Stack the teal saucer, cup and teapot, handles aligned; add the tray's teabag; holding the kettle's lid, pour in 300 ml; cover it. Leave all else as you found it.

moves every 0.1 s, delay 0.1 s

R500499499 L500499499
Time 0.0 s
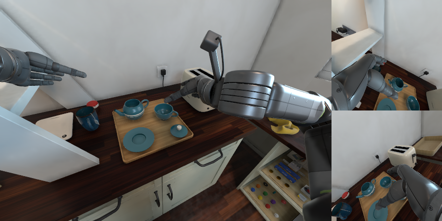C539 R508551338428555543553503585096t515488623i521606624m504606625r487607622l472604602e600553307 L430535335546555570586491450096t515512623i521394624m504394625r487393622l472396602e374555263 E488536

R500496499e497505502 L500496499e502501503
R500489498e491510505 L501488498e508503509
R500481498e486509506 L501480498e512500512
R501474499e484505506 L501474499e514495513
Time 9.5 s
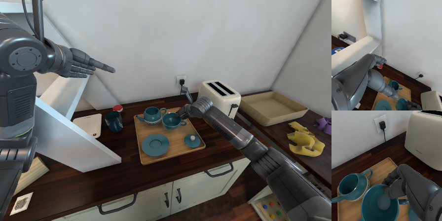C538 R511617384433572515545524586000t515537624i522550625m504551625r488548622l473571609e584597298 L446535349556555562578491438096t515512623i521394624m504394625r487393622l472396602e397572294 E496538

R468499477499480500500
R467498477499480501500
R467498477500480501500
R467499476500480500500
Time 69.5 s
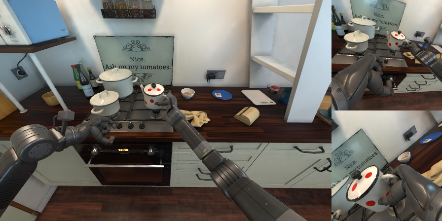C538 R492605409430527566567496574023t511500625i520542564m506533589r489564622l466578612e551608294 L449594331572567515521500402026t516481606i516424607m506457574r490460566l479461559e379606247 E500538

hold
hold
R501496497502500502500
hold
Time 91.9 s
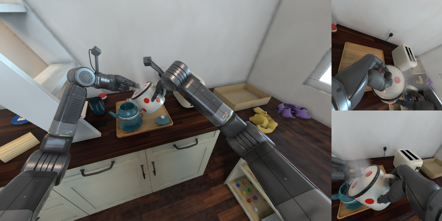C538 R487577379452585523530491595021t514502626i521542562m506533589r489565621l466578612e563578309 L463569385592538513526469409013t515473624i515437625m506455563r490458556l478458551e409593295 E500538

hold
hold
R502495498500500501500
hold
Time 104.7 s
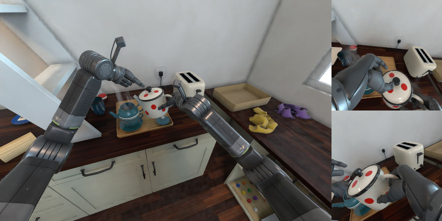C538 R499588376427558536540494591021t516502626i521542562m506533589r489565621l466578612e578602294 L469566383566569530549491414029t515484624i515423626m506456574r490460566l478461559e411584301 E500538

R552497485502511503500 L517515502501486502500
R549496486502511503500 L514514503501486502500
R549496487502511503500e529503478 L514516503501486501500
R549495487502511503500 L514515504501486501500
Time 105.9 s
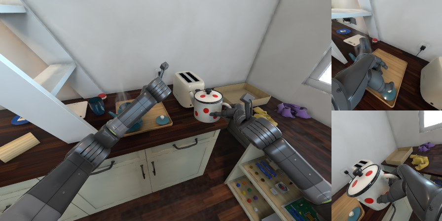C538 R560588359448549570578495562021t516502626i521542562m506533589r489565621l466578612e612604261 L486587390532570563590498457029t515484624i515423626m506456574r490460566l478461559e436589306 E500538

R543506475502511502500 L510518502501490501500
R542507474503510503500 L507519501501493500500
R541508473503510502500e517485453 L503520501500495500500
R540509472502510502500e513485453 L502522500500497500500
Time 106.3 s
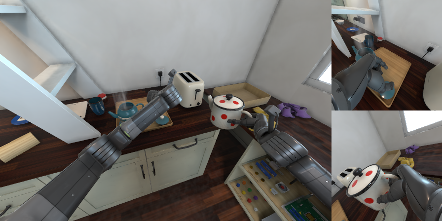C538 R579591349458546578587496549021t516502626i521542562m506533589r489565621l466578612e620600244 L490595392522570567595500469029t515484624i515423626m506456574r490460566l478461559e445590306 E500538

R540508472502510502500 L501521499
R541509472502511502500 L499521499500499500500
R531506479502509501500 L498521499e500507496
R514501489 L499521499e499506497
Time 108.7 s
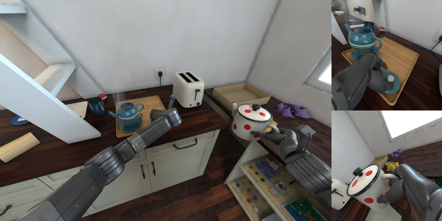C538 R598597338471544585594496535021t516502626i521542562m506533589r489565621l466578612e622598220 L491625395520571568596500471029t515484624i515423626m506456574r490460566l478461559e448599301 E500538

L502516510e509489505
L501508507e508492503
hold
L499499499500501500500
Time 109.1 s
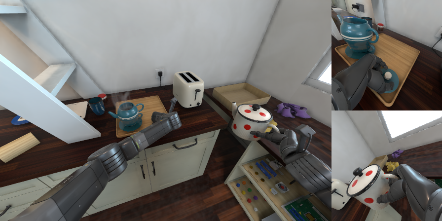C538 R598597338471544585594496535021t516502626i521542562m506533589r489565621l466578612e622598220 L492632398520571568596500471029t515484624i515423626m506456574r490460566l478461559e450596303 E500538

hold
hold
Lt500497500i500503500
Lt500492500i500509500
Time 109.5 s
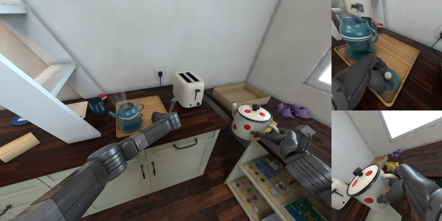C538 R598597338471544585594496535021t516502626i521542562m506533589r489565621l466578612e622598220 L492632398521571568596500471029t515484624i515423626m506456574r490460566l478461559e450596303 E500538

Lt500488500i500512500
Lt500489500i500513500
Lt500490500i500506499
Lt499492500i500506499
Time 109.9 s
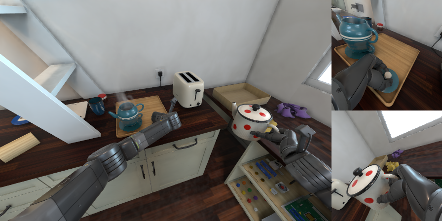C538 R598597338471544585594496535021t516502626i521542562m506533589r489565621l466578612e622598220 L492632398521571568596500471011t515472624i516436626m506456574r490460566l478461559e450596303 E500538

Lt500499499i500505498
Lt500496498i501510497m500500497r500500498l500500498
Lt501491497i502514496r500500497l501500497
Lt501489497m500500497
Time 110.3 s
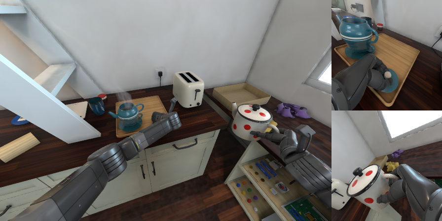C538 R598597338471544585594496535021t516502626i521542562m506533589r489565621l466578612e622598220 L492632398521571568596500471009t515472624i515438625m506456573r490460565l478461559e450596303 E500538

L499496498t501488497m500500497r500500497l501499497
L499482498t501487496i502512496m500500497r500500497e496489507
L499466499t501486496m500500497l500500498e492481510
L498452499i502513496m500500497r500500497l500500498e492478512
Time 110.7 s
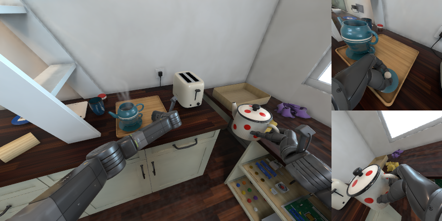C538 R598597338471544585594496535021t516502626i521542562m506533589r489565621l466578612e622598220 L492627398521571568596500471008t515471624i516439625m506456569r490460561l479460555e449594303 E500538

L499448498m500500497l500500498
L499445498m500500497r500499497l500499498
L498444499m500500497l500499498
L496445498e498474509
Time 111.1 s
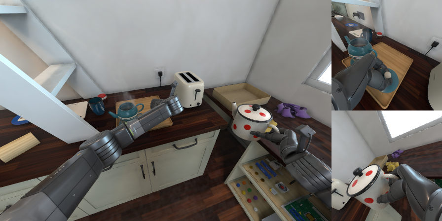C538 R598597337471544585594496535021t516502626i521542562m506533589r489565621l466578612e622598220 L492606398521571568596500470008t515471624i515439625m507456566r490459558l479459553e446586308 E500538

L490447497m500499498r500499499l500499498e493474509
L477456495
L463468493
L452482492t502486496m500500499r499499499
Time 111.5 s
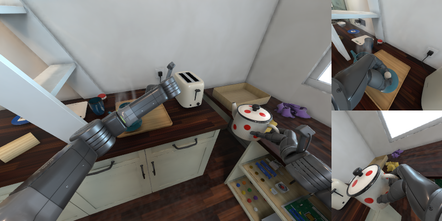C538 R598597337471544585594496535021t516502626i521542562m506533589r489565621l466578612e622598220 L485587397521571568596500470009t515471624i515439625m507455563r490458557l478458551e441577311 E500538

L447495491
L446502491e454508490
L447503490e455506487
L446502490e456506484
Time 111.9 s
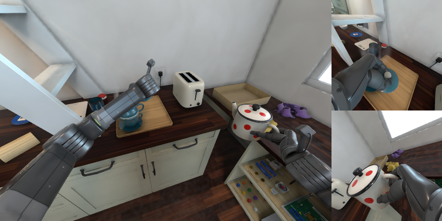C538 R598596337471544585594496535021t516502626i521542562m506533589r489565621l466578612e623597220 L465585394521571568596500470009t515471624i515439625m507455563r490458556l478458551e424579308 E500538

L449503490e461507483
L457510492e467508483
L467515494e475508485
L482510496
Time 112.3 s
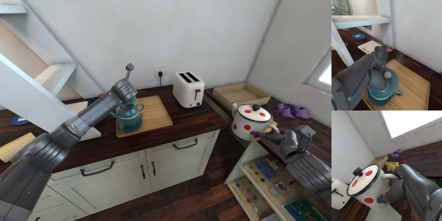C538 R599597338471544585594496535021t516502626i521542562m506533589r489565621l466578612e623598220 L446588391521571568595500470009t515471624i515439625m507455563r490458556l478458551e407582301 E500538

hold
L499499498500499500500
hold
hold
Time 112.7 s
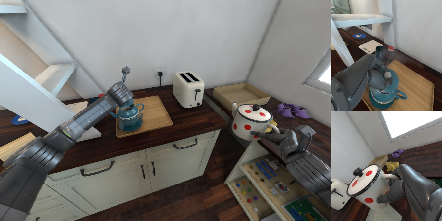C538 R599597338471544585594496535021t516502626i521542562m506533589r489565621l466578612e623598220 L443590390520571568596500471009t515471624i515439625m507455563r490458556l478458551e404584299 E500538

L498507500
L498516501500500501500
L499519500
L499515499
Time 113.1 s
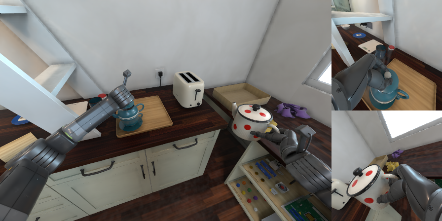C538 R599597338471544585594496535021t516502626i521542562m506533589r489565621l466578612e623598220 L443595391520571568596501471009t515471624i515439625m507455563r490458556l478458551e404585298 E500538

L499509499
hold
hold
hold
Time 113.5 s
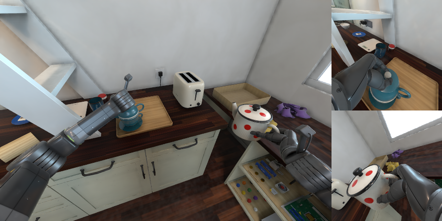C538 R599597338471544585594496535021t516502626i521542562m506533589r489565621l466578612e623598220 L443598391520571568596501471009t516471624i515439625m507455563r490458556l478458551e404587298 E500538

hold
hold
L499499498t501493498i501506498
L498498498t501500500i500501500
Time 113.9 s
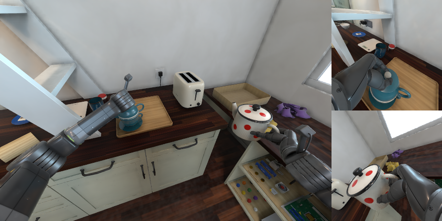C538 R599597338471544585594496535021t516502626i521542562m506533589r489565621l466578612e623598220 L443598391520571568596501471009t516471624i515439625m507455563r490458556l478458551e404587298 E500538

L498497497t500501500i500499500
Lt500502500i500499500
L499497497t500502500i500498500
L498494496t500502500i500497500
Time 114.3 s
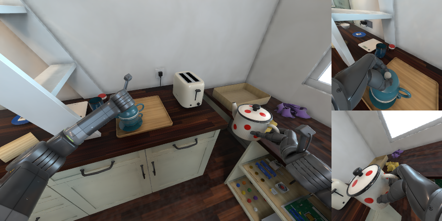C538 R599597338471544585594496535021t516502626i521542562m506533589r489565621l466578612e623598220 L443598391520571568596501471012t516473624i515437625m507455563r490458556l478458551e404587297 E500538

L496482487500501500500t500508500i500490500m500501504r500500503l500501503
L494471477500503500500i500489500r500501504e484489495
L495474469500508499500m500500506r500502507l501502506e475491488
L498486466500514499500m500500506l501501503e469498479
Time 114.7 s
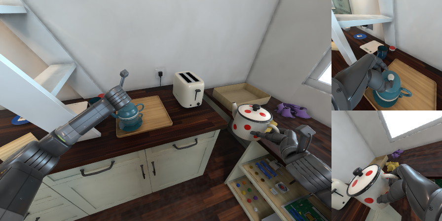C538 R599597338471544585594496535021t516502626i521542562m506533589r489565621l466578612e623598220 L442590384521571567595501468023t516480624i515427625m507456566r490459559l478459553e400585296 E500538

L501498466500518499500m500500506r500500504l500500502e469503474
L502502467501519499500m500501505r500500502l500500502e469502471
L502504468500518499500r500500502e470500470
L503504468500519499500r500500502e471497469
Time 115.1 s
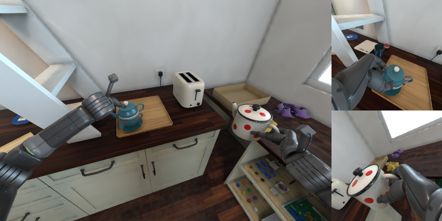C538 R599597338471544585594496535021t516502626i521542562m506533589r489565621l466578612e623598220 L443589371538570560584501446026t516481624i515425625m507457573r490460564l478460557e388585287 E500538

L503503469500519499500l500500502
L502503469501519498500
L502503469501518498500l501500501
L502504469500519499500
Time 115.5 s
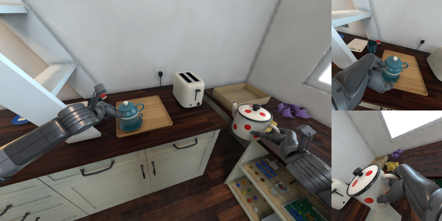C538 R599596338471544585594496535021t516502626i521542562m506533589r489565621l466578612e623598220 L445590358554569549567500426026t516481624i515425625m507457574r490459566l478460559e377583274 E500538

L503504470500519499500l501501501
L503503470500519499500
L503503470500519499500
L503503470501518499500
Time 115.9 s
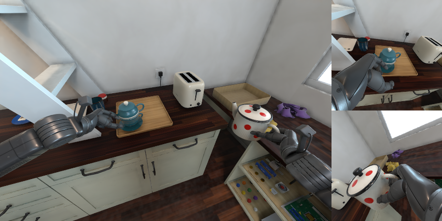C538 R599596338471544585594496535021t516502626i521542562m506533589r489565621l466578612e623597221 L448592344565568533545500411026t516481624i515425625m507457574r490459566l479461560e367577260 E500538

L503504470501518499500
L503503473500517499500
L502501483500512499500
hold
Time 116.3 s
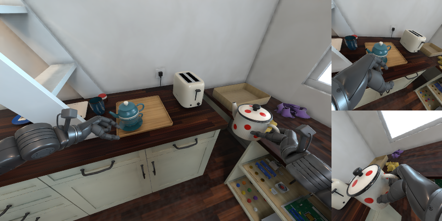C538 R599596338471544585594496535021t516502626i521542562m506533589r489565621l466578612e623598221 L449593333572567517522500402026t516481624i515425625m507457574r490459566l479461560e362568248 E500538

hold
hold
hold
L499500500
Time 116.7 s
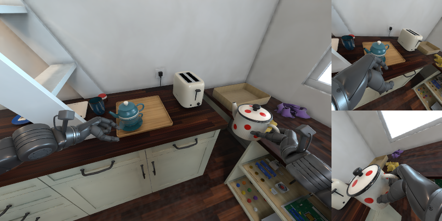C538 R599596338471544585594496535021t516502626i521542562m506533589r489565621l466578612e623597221 L449594332573567515520500402026t516481624i515425625m507457574r490459566l479461560e362566246 E500538

L500501500
hold
hold
hold
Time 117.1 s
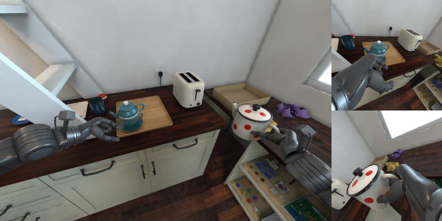C538 R599596338471544585594496535021t516502626i521542562m506533589r489565621l466578612e623598221 L450594332573567515520500402026t516481624i515425625m507457574r490459566l479461560e362567246 E500538

hold
L499499500 B499503500
B499507501
B498511502
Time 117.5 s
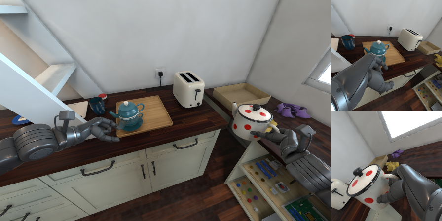C538 R599597338471544585594496535021t516502626i521542562m506533589r489565621l466578612e623597221 L449594332573567515520500402026t516481624i515425625m507457574r490459566l479461560e361567246 E500538

B497515503
L497500500 B496519503
B496523503
B495527504
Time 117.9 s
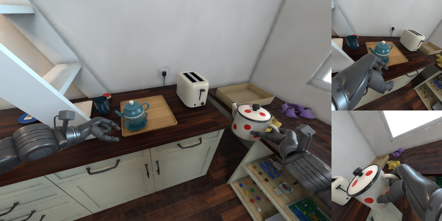C538 R598596338471544585594496535021t516502626i521542562m506533589r489565621l466578612e624598221 L449594332573567515520500402026t516481624i515425625m507457574r490459566l479461560e362567246 E500538

B495530505
B494533505
B493536505
B492541506
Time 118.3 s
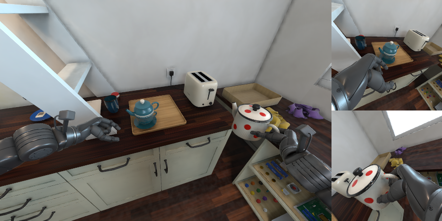C538 R599596338471544585594496535021t516502626i521542562m506533589r489565621l466578612e625597221 L449594332573567515520500402026t516481624i515425625m507457574r490459566l479461560e363567247 E500538

B492544507
B491546508
B491549508
B490552508
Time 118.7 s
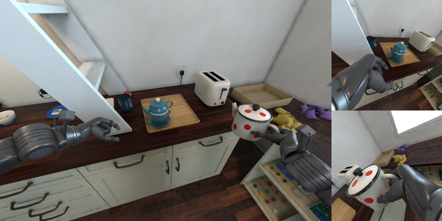C538 R599596338471544585594496535021t516502626i521542562m506533589r489565621l466578612e626597221 L449594332573567515520500402026t516481624i515425625m507457574r490459566l479461560e364567247 E500538

B490555508
B489557509
B488559509
B488562510
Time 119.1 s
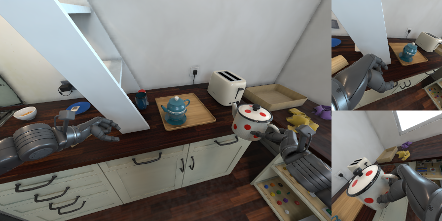C538 R599597338471544585594496535021t516502626i521542562m506533589r489565621l466578612e626597221 L449594332573567515520500402026t516481624i515425625m507457574r490459566l479461560e365567247 E500538

B488563510
B487565510
B487566510
B487569511
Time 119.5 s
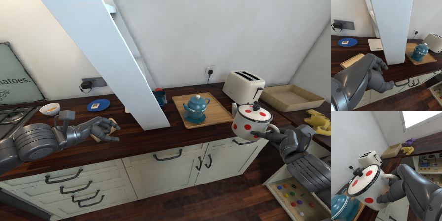C538 R599596338471544585594496535021t516502626i521542562m506533589r489565621l466578612e627597221 L450594332573567515520500402026t516481624i515425625m507457574r490459566l479461560e365567247 E500538

B487570511
B486570511
B486570511
B486572511
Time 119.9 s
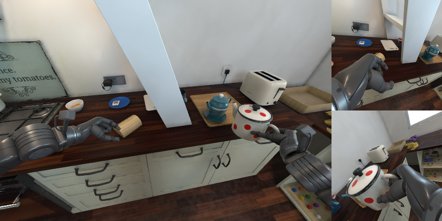C538 R599596338471544585594496535021t516502626i521542562m506533589r489565621l466578612e627597221 L450594332573567515520500402026t516481624i515425625m507457574r490459566l479461560e366567248 E500538

B486573511
B486573511
B486572511
B486571511
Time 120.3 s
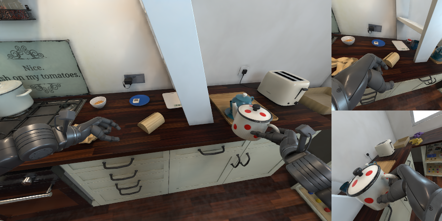C538 R599596338471544585594496535021t516502626i521542562m506533589r489565621l466578612e627598221 L450594332573567515520500402026t516481624i515425625m507457574r490459566l479461560e366567248 E500538

B486572511
B487569511
B487569511
B487569511
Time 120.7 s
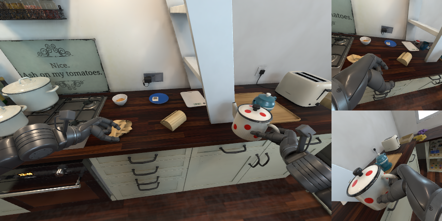C538 R599596338471544585594496535021t516502626i521542562m506533589r489565621l466578612e627598221 L450594332573567515520500402026t516481624i515425625m507457574r490459566l479461560e366567248 E500538

B487567510
B487565510
B487565510
B488563510
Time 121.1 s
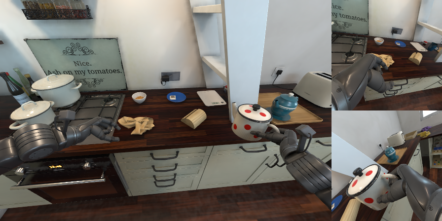C538 R599596338471544585594496535021t516502626i521542562m506533589r489565621l466578612e627598221 L450594332573567515520500402026t516481624i515425625m507457574r490459566l479461560e365567248 E500538

B489559509
B489557509
B489555509
B490552508
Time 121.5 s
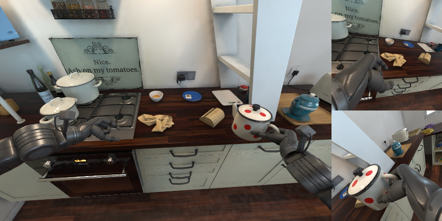C538 R599596338471544585594496535021t516502626i521542562m506533589r489565621l466578612e626598221 L450594332573567515520500402026t516481624i515425625m507457574r490459566l479461560e365567247 E500538

B491550508
B491546507
B492544507
B493540506
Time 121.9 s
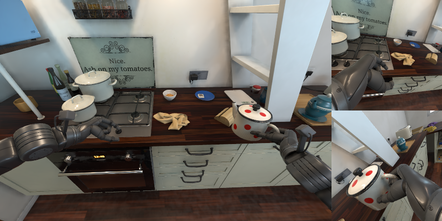C538 R599596338471544585594496535021t516502626i521542562m506533589r489565621l466578612e626598221 L450594332573567515520500402026t516481624i515425625m507457574r490459566l479461560e364567247 E500538

B493538506
B493534505
B494530505
B495526504
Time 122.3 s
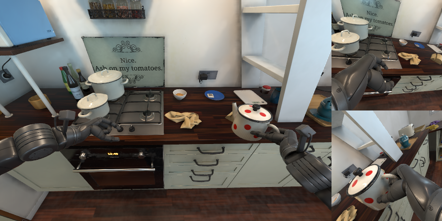C538 R599596338471544585594496535021t516502626i521542562m506533589r489565621l466578612e625598221 L450594332573567515520500402026t516481624i515425625m507457574r490459566l479461560e364567247 E500538

B496523504
B497520503
B497516502
B498512502
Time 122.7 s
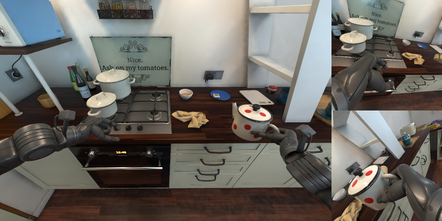C538 R599596338471544585594496535021t516502626i521542562m506533589r489565621l466578612e624598221 L450594332573567515520500402026t516481624i515425625m507457574r490459566l479461560e363567247 E500538

B498507501
B499504501
hold
hold
